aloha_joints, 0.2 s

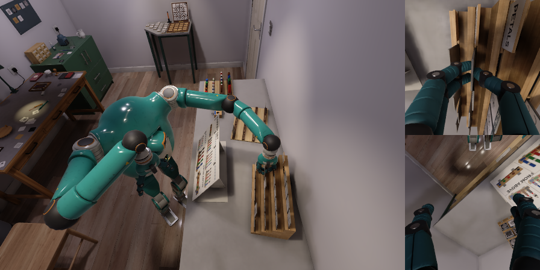R joints 104 57 -50 112 115 -110 -5, 352 -119 366, 0 0 -100, 0 100 0, 126, tips 0 -75 146, 12 74 147, -12 74 147. L joints 83 54 -67 58 -94 87 54, 602 326 125, 2 1 -100, 85 53 3, 0, tips 0 7 144, 12 -6 146, -12 -6 146. Torso joints 477. Base. Camera 779 -223 1041, -49 43 -76, 73 68 -8
[1.450, 0.936, -1.163, 1.020, -1.635, 1.522, 0.942, 0.00, 0.000, 0.007, 0.144, 0.012, -0.006, 0.146, -0.012, -0.006, 0.146, 1.821, 0.995, -0.878, 1.956, 2.010, -1.923, -0.080, 1.00, 0.000, -0.075, 0.146, 0.012, 0.074, 0.147, -0.012, 0.074, 0.147, 0.477, 0.000, 0.000, 0.000]

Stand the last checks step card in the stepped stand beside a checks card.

[1.438, 0.928, -1.166, 1.011, -1.640, 1.506, 0.937, 0.00, 0.000, -0.019, 0.128, 0.012, 0.016, 0.134, -0.012, 0.017, 0.134, 1.821, 0.995, -0.878, 1.956, 2.010, -1.923, -0.080, 1.00, 0.000, -0.075, 0.146, 0.012, 0.074, 0.147, -0.012, 0.074, 0.147, 0.477, 0.000, 0.000, 0.000]
